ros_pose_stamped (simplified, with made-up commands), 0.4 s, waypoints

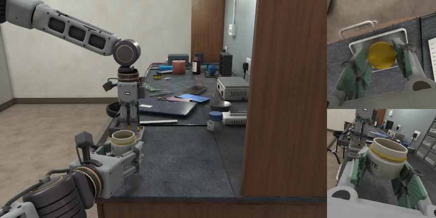R 526 405 71, 22 97 -10, 98 -22 0, 53. L 478 658 36, -1 0 -100, -9 100 0, 52. Camera 678 -145 356, -11 94 -31, 99 11 -2
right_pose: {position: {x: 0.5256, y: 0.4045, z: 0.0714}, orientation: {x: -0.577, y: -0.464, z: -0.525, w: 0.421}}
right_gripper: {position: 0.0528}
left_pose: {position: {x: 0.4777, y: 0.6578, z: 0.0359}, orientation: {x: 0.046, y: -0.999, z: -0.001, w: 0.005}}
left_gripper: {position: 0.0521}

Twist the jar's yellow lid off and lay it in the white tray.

right_pose: {position: {x: 0.5254, y: 0.4042, z: 0.0718}, orientation: {x: -0.577, y: -0.463, z: -0.525, w: 0.421}}
right_gripper: {position: 0.0433}
left_pose: {position: {x: 0.4780, y: 0.6569, z: 0.0228}, orientation: {x: 0.034, y: -0.999, z: -0.002, w: 0.005}}
left_gripper: {position: 0.0632}
